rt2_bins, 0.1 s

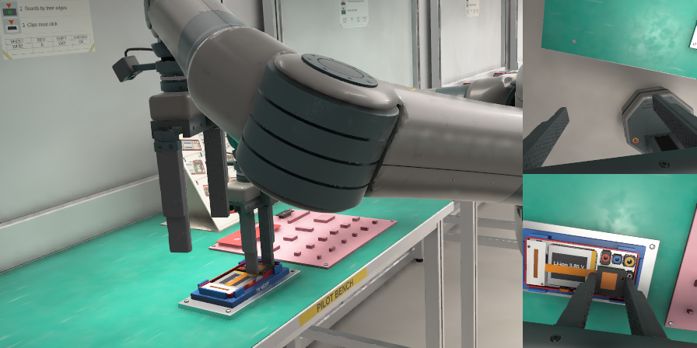R 585 -98 36, 0 0 -100, -34 -94 0, 41. L 529 321 246, 0 0 -100, 0 -100 0, 128. Camera 233 1052 476, 27 -94 -22, -96 -27 -7

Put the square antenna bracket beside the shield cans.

0 129 128 128 128 128 128 153 128 128 128 128 128 128 0
